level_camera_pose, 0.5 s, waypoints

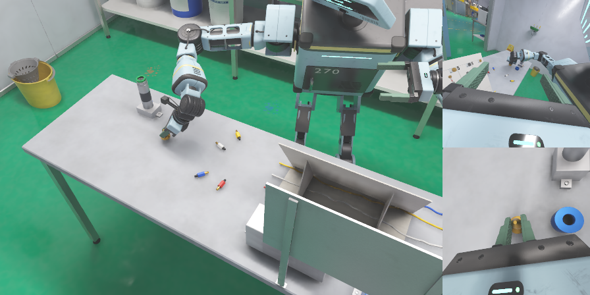R -282 1032 1031, -63 76 15, 24 0 97, 19. L 424 692 863, -98 7 18, 17 -14 98, 110. Camera 1073, -4 74 67, 100 6 0
R429758508437576515524500597019 L606673466402507518517486598110

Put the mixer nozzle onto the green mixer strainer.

R423720537438577518528500596016
